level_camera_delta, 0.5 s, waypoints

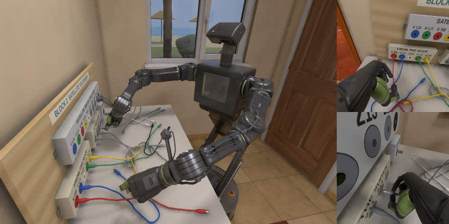R -325 511 782, -45 86 -25, -17 19 97, 1, tips 16 35 106, 20 57 108, 7 45 62, -10 43 55, -22 42 50. L -94 458 391, -34 77 54, 85 0 53, 10, tips 17 -29 106, 17 -65 107, 6 -43 74, -10 -40 66, -21 -39 60. Base. Camera 574, 1 45 89, 100 -3 0

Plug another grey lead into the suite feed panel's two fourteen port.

R504500500495502498499t502509496i501492496m500500500r500500501l500500499 L500500501500500501501t500500500i500500500m500500500r500500500l501500499 B499500500
